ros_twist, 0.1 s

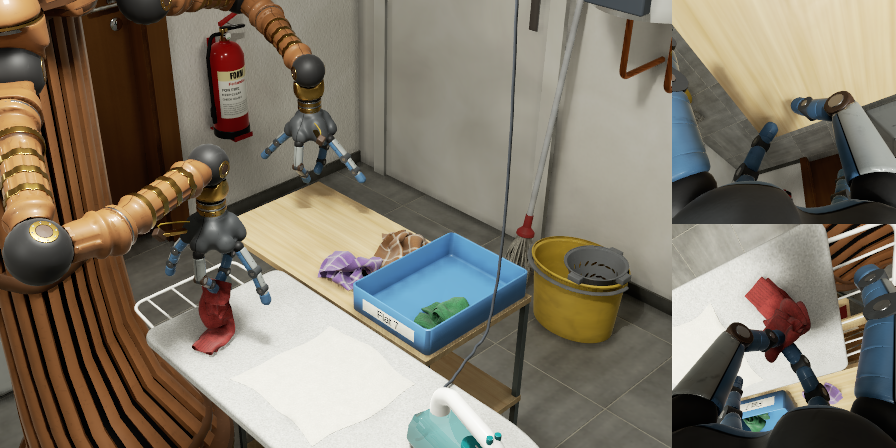R 437 -164 1008, -3 0 -100, 8 100 0, 0, tips 0 -12 175, 116 0 177, 0 8 172, -116 0 177. L 417 412 979, 0 0 -100, -15 -99 0, 34, tips 0 27 179, 146 0 157, 0 -27 179, -146 0 158. Base. Camera 1269 -1575 2124, -32 80 -52, 93 36 -2

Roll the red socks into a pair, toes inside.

right_twist: {linear: {x: 0.022, y: 0.049, z: -0.037}, angular: {x: -0.02, y: -0.03, z: -0.31}}
right_gripper: {position: 0.000}
right_thumb: {thumb_x: 0.000, thumb_y: 0.000, thumb_z: 0.000}
right_index: {index_x: 0.000, index_y: 0.000, index_z: 0.000}
right_middle: {middle_x: 0.000, middle_y: 0.000, middle_z: 0.000}
right_ring: {ring_x: 0.000, ring_y: 0.000, ring_z: 0.000}
left_twist: {linear: {x: 0.000, y: 0.000, z: 0.000}, angular: {x: 0.00, y: 0.00, z: 0.00}}
left_gripper: {position: 0.034}
left_thumb: {thumb_x: 0.000, thumb_y: 0.000, thumb_z: 0.000}
left_index: {index_x: 0.000, index_y: 0.000, index_z: 0.000}
left_middle: {middle_x: 0.000, middle_y: 0.000, middle_z: 0.000}
left_ring: {ring_x: 0.000, ring_y: 0.000, ring_z: 0.000}
cmd_vel: {linear: {x: 0.000, y: 0.000}, angular: {z: 0.00}}
